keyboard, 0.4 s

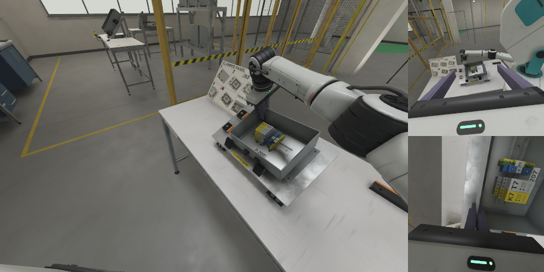R 270 348 510, 36 91 22, -74 42 -52, 3. L -200 -37 84, 84 29 47, 50 -3 -87, 128. Base. Camera 546, 0 68 73, 100 0 0

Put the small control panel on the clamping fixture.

R> a2 f2 s2 x3
